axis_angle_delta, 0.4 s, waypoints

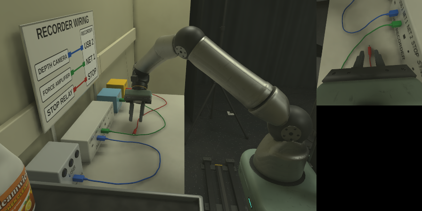R 541 -207 56, 1 67 -74, 100 -1 0, 30. Base. Camera 367 643 537, 9 -90 -44, -99 -10 2

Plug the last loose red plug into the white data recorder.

position: 0.1 1.9 -3.3; rotation: 0.06 -0.05 -1.00 0.5
base: 0.0 0.0 0.0
